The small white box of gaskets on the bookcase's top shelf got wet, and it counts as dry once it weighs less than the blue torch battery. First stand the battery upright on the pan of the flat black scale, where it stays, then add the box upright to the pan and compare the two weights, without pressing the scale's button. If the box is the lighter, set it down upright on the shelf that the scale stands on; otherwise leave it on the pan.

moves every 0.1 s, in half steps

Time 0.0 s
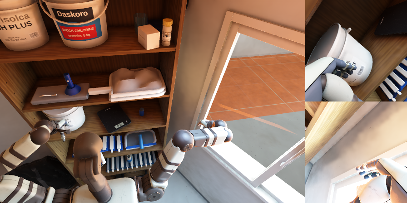C545 R584715400500600499484501599081t513490603i518589604m503590605r489590602e537653344 L388691381500600501517501402081t513510603i518411604m503411605r489410602e354657306

R498498498 L498500498
R494498497t500503501i500497501m500496500r500496500
R486500498499502504500t500505501i500495501m500495500r500495500
R472502497499504508500m500495500r500495500
R458504497498508512500t500504500i500495500m500495500r500495500
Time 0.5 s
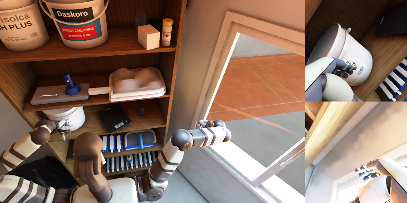C545 R580715399496600498486501599077t513494604i518584605m503585605r490585602e536652344 L388691381500600501517501402081t513510603i518411604m503411605r489410602e354657306

R440508496495510515500t500502500i500499500m500499500r500496500
R426510495494512521500t500513502i500494501m500497500
R414512495494514525500t500502500i500499500
R403514495493516527500t500508501i500496501m500497500 L499498496
R399516495493516529500t501516500i500491501m500495500
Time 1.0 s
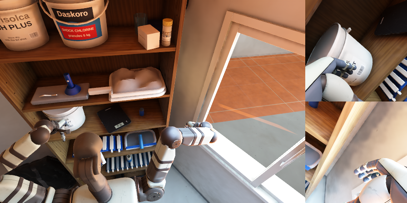C545 R557719399474596495498505600065t513502605i518579606m503581605r490581602e524648345 L388691381500600500517500402081t513510603i518411604m503411605r489410602e354657306

R397516494493518529500t500497499i500501499m500499500
R399514497495518530500i500503499
R401514497495516530500m500502500e455494502
R402510501497516530500
R405504510499516530500
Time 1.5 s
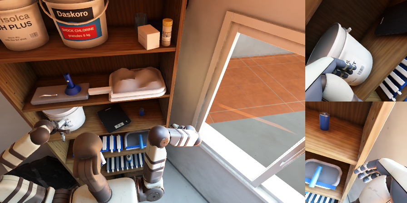C545 R530722399448586497512511599069t513499604i518580605m503580605r490581602e511645344 L388691381500600501517500402081t513510603i518411604m503411605r489410602e354657306

R409494521503514531500t500499500
R414488528507512532500
R419480537511512530500
R423474545513514529500
R430472551515514529500e478504510
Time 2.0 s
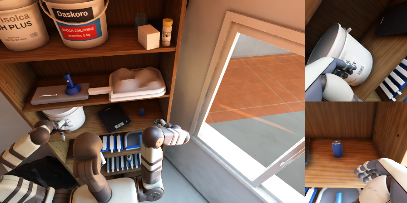C545 R507718410427568511522508597070t513498604i518580605m503580605r490581602e505645343 L388691381500600501517501402081t513510603i518411604m503411605r489410602e354657306

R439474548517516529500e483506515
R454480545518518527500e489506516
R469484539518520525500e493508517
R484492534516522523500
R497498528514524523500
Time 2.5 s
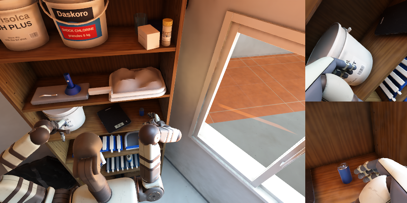C545 R497713422418546533538501592070t513498604i518580605m503580605r490581602e502647347 L387691381500600501517500402081t513510603i518411604m503411605r489410602e354657306

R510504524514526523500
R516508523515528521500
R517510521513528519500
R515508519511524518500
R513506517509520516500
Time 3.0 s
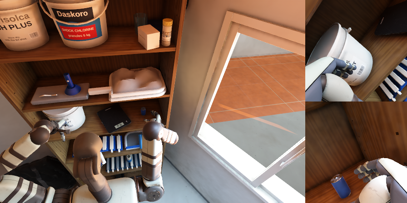C545 R501715429422526557559499581070t513498604i518580605m503580605r490581602e505650354 L388691381500600501517500402081t513510603i518411604m503411605r489410602e354657306

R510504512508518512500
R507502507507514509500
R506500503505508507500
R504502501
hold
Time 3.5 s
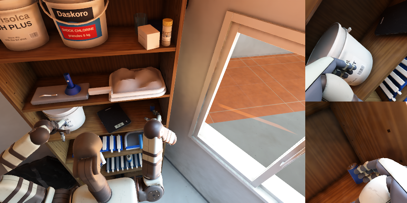C545 R502715431426519564566500576070t513498604i518580605m503580605r490581602e506652357 L388691381500600501517500402081t513510603i518411604m503411605r489410602e354657306

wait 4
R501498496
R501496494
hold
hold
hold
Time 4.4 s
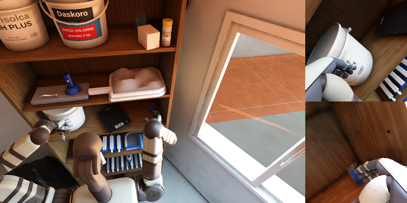C545 R502715431426519564565500576070t513498604i518580605m503580605r490581602e506651356 L388691381500600501517500402081t513510603i518411604m503411605r489410602e354657306

R501500504502504498500t500503500i500498500m500498500r500498500
R502498511507506495500t500506500i500495500m500495500r500495500
R504496521512508490500
R509496532517512487500t500504500i500495500m500495500r500495500 L500500498
R509496540519516483500t500506500i500498500m500498500
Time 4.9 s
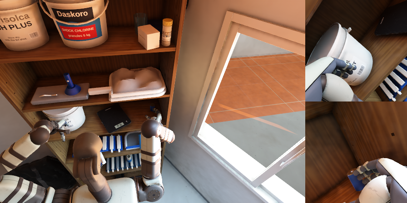C545 R503714436431519570570490571060t513503604i518575605m503576605r490576602e503653360 L388691381500600501517501402081t513510603i518411604m503411605r489410602e354657306

R507496542519516483500t500516500i500492500m500496500
R504498533514516490500t500502500i500499500m500499500r500499500
R504498521508514501500t500497500
R508496503498512512500t500492500
R509498493490512521500
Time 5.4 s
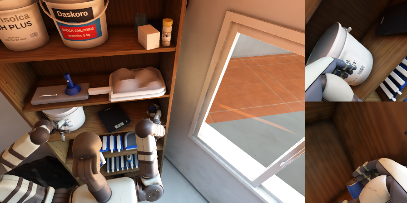C545 R504714444441515580577481561054t513507605i518573605m503573605r490574602e498653358 L387691381500600500517500402081t513510603i518411604m503411605r489410602e354657305

R508502489485512526500
R505506493484512524500
R502508500487518518500
R503508509490524512500
R503508519493530505500
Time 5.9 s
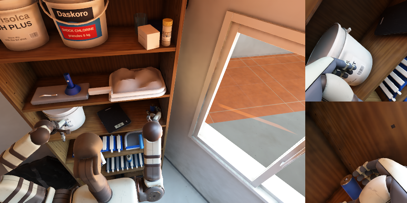C545 R505716444450514586587503550056t513505605i518573605m503574605r490574602e503650354 L388691381500600501517501402081t513510603i518411604m503411605r489410602e354657306

R504510525496534499500
R503510529497538495500
R503510529499538496500
R502508525499534496500
R503508519499528496500
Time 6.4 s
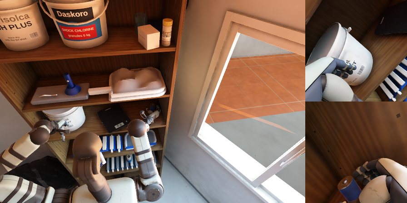C545 R506719452480518596598501520056t513505605i518573605m503574605r490574602e487659362 L387691381500600500517500402081t513510603i518411604m503411605r489410602e354657306

R502506513498520498500
R503504509500514500500e491518517
Re500510512
hold
hold
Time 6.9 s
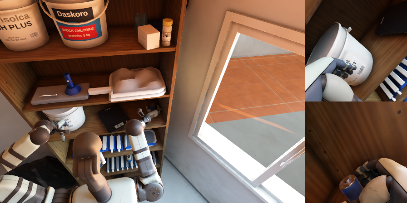C545 R507720455491519598600501509056t513505605i518573605m503574605r490574602e484662365 L387691381500600501517501402081t513510603i518411604m503411605r489410602e354657305

hold
hold
hold
R504500499
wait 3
Rt500503500i500497500m500497500r500497500
Rt500507500i500493500m500493500r500493500
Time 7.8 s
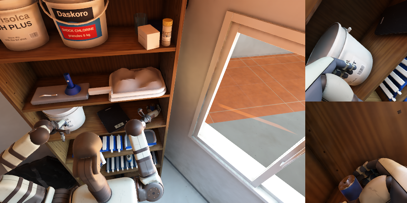C545 R507720455491519598600500510055t513505605i518573605m503573605r490574602e484662366 L387691381500600501517500402081t513510603i518411604m503411605r489410602e354657305

Rt500510500i500490500m500490500r500490500
Rt500511500i500489500m500489500r500489500
Rt500511500i500489500m500488500r500489500
Rt500510500i500492500m500490500r500489500
Rt500505500i500494500m500495500r500495500
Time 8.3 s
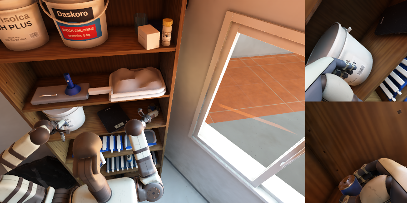C545 R507720455491519598600500510029t513518605i518559606m503559606r490559602e484662366 L387691381500600501517500402081t513510603i518411604m503411605r489410602e354657305

Rt500502499i500498499m500499499r500499500
Rt501509498i500496499m500499499r500499499
Rt501515496i500494498m500497498r500498499
R500496498t501516496i500493498
R496490497t501516496i500491498m500494498r500498500
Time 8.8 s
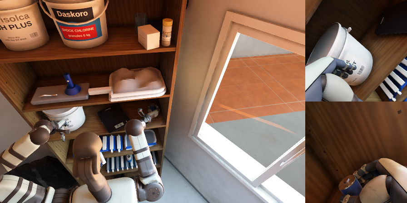C545 R507720455491519598600500510027t513519604i518557605m503559605r489558602e484662365 L387691381500600501517500402081t513510603i518411604m503411605r489410602e354657305

R490478496
R482468497500498500500
R470466497500492500500t500514497m500495499r500497499
R458470499498486500500
R445480499498478500500
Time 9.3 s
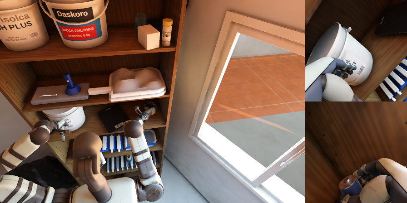C545 R500713455485519597599500515026t513519604i518557605m503558605r489558602e483658360 L387691381500600501517500402081t513510603i518411604m503411605r489410602e354657305

R435490501498472500500
R431496502498468500500
R429498502500466500500
R429500500500464502500
R433500499498464502500
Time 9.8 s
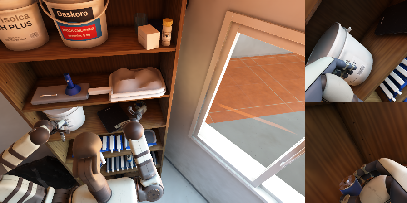C545 R480712456458521589591501543026t513518605i518557605m503558605r489557602e485655357 L387691381500600501517500402081t513510603i518411604m503411605r489410602e354657305

R435498499500464500500
R440496498500464500500
R441496498500464500500
R441496498502464500500
R441496498502464500500e513502508
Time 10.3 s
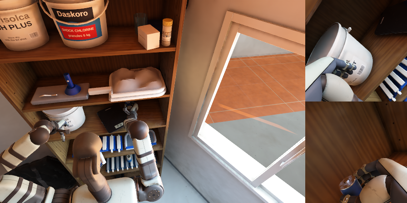C545 R462712455432520570572501569026t513518605i518557605m503558605r489557602e490653357 L387691381500600501517500402081t513510603i518411604m503411605r489410602e354657305

R441498500500464500500
R441498500500464500500
R443498498500466500500
R450498497502466500500
R460504499502470500500
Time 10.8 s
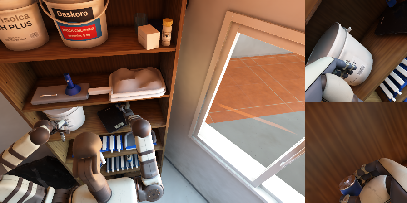C545 R445712455413520546547501588026t513518605i518557605m503558605r489557602e493656361 L387691381500600501517500402081t513510603i518411604m503411605r489410602e354657305

R472506497502476500500
R484504497502484500500
R494502497500490500500
hold
R501498496t499515496i499492498r501498500
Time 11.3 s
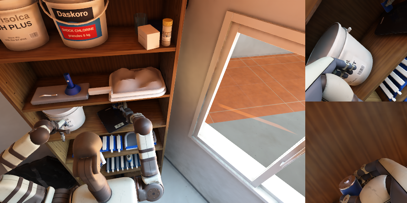C545 R441713454408520534534500594026t513518605i518557605m503558605r489557602e494658365 L387691381500600501517500402081t513510603i518411604m503411605r489410602e354657305

hold
hold
hold
R502504498
R502508498502502502500
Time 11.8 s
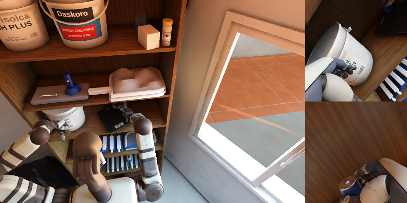C545 R440714454408520534534500594026t512518604i517557605m503558605r490558603e494659365 L387691381500600501517500402081t513510603i518411604m503411605r489410602e354657305

R502510498
R502510498
R502506498500500502500
hold
hold
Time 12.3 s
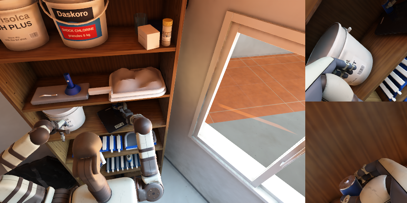C545 R440715454408518535535500594026t512518604i517557605m503558605r490558603e494660366 L387691381500600501517500402081t513510603i518411604m503411605r489410602e354657305

Rt500508499i500496499m500497499r500498500
Rt500499500i500499500m500499500r500499500
Ri500501500m500501500r500501500
hold
Rt499500500i500501500m500502500r500502500
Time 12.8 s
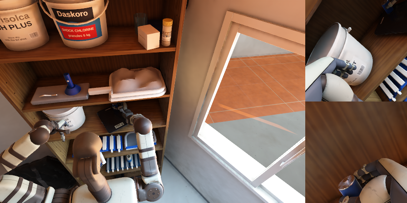C545 R440716454408518534535500594030t513516605i517558606m503559606r490559603e494660366 L387691381500600501517500402081t513510603i518411604m503411605r489410602e354657305

Rt500499500i500501500r500502500
Rt500495500i500506500m500505500r500505500
Rt500492500i500510500m500508500r500509500
Rt500490500i500512500m500511500r500511500
Rt500490500i500512500m500512500r500512499
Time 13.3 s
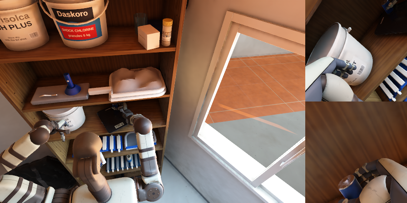C545 R440716454408518534535500594045t512509605i517567606m503567606r490567603e494660366 L387691381500600501517500402081t513510603i518411604m503411605r489410602e354657305

Rt500492500i500509500m500510500r500510499
hold
Rt500498500
hold
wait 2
R502494498 L502494498
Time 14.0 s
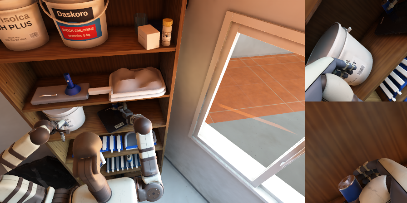C545 R440716454408518534535500594062t512502605i517576606m503577606r490577602e494660366 L387691381500600501517500402081t513510603i518411604m503411605r489410602e354657305

R502480498e494484501 L502480498e500482502
R503464496e494466501 L503464496e500464502
R503452496e498456502 L503452496e500454502
R503450496e500456500 L503450496e502454502
R502452498e500458502 L503454496e502456502
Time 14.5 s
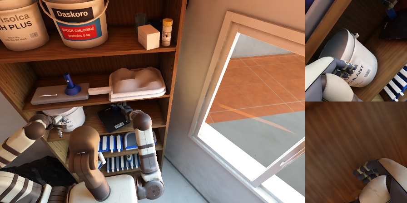C545 R440705454408518534535500594062t512502605i517576606m503577606r490577602e493651366 L387680381500600501517501402081t513510603i518411604m503411605r489410602e355648305

R502466498e499466506 L502466498e497464504
R502484498e499484508 Le497480504
L502496498
hold
hold
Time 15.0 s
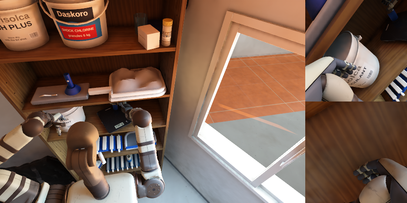C545 R440702455408518534535500594062t512502605i517576606m503577606r490577602e493646366 L387677381500600500517500402081t513510603i518411604m503411605r489410602e354643305

hold
R500494488504500501500t500498500i500503500m500502500r500502500
R496490477508500501500t500494500i500506500m500506500r500506500
R488484461511498504500i500506500
R483478446515498505500
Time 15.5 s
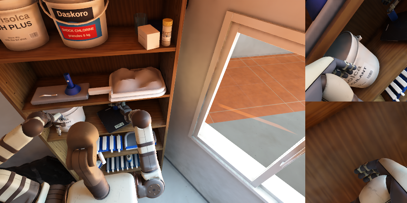C545 R439700449407514535534495594073t512496605i518582606m503582606r490582602e493645364 L387677381500600500517500402081t513510603i518411604m503411605r489410602e354643305

R476470427523498506500
R472464414527498509500
R470462405529498509500
R468462403531496509500
R468460403533496510500
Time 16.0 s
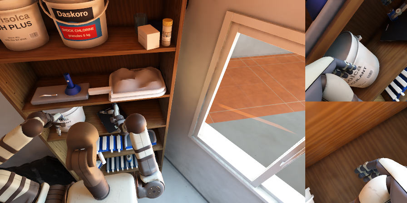C545 R431690425406498535534474590074t512496605i518583606m503583606r490583602e487639355 L387677381500600501517500402081t513510603i518411604m503411605r489410602e354643305

R468460403530496511500
R466460403531496511500
R468462405530498511500e489494482 L502498498
R470462405531498509500e509496497
R472460406531498509500e519498509
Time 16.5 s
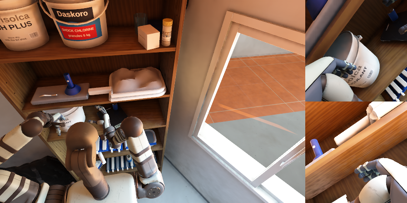C545 R422679400407481530536452580074t512496605i518583606m503583606r490583602e484637349 L387677381500600501517500402081t513510603i518411604m503411605r489410602e354643305

R477454413529498509500e518500511
R487448425527502511500e516496501
R500440441521508510500e527492495
R515430458517512509500e545488496
R535418476511518508500e573488502
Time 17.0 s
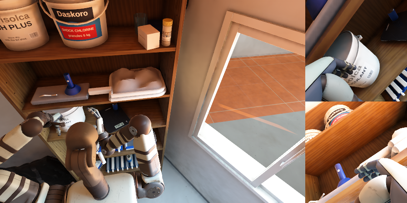C545 R421662385411467532545441567074t512496605i518583606m503583606r490583602e493635350 L387677381500600501517500402081t513510603i518411604m503411605r489410602e354643305

R548412492507522507500
R555410501503526509500
R556408504503526509500
R556406506503526509500
R554404503503528509500
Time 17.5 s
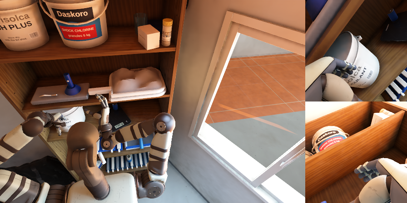C545 R436638387424461551564444552074t512496605i518583606m503583606r490583602e517638355 L388677381500600501517500402081t513510603i518411604m503411605r489410602e354643305

R552406503503528509500
R552406503503528509500
R554406503503526509500
R556408504503526509500
R560410506501526508500
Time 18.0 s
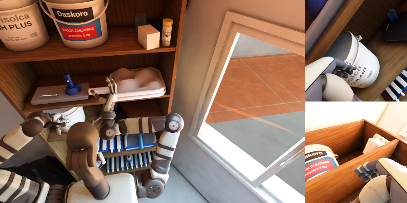C545 R450613389442455568579449534074t512496605i518583606m503583606r490583602e528644360 L387677381500600501517501402081t513510603i518411604m503411605r489410602e354643305

R563414511495524507500
R569420514488518508500
R574426517484514509500
R580432520480510511500
R585436523478508512500
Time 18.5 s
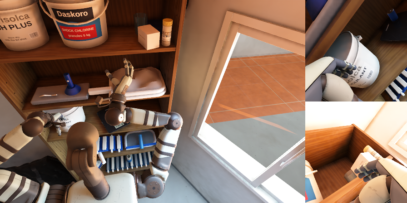C545 R470593395455462581587460529074t512496605i518583606m503583606r490583602e529653369 L387677381500600501517500402081t513510603i518411604m503411605r489410602e354643305

R587438525476508512500
R587438525474508512500
R589438524472508511500
R587442523472506511500
R579450524472504511500
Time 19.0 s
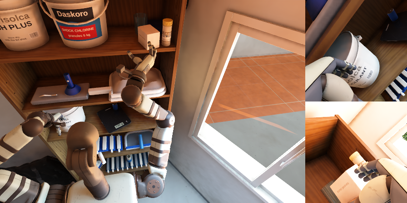C545 R493578404463481591592477532074t512496605i518583606m503583606r490583602e520654374 L387677381500600501517500402081t513510603i518411604m503411605r489410602e354643305

R569462524472504511500
R559476524472504511500
R549488523472502511500
R537498519474500512500
R524504514478500508500
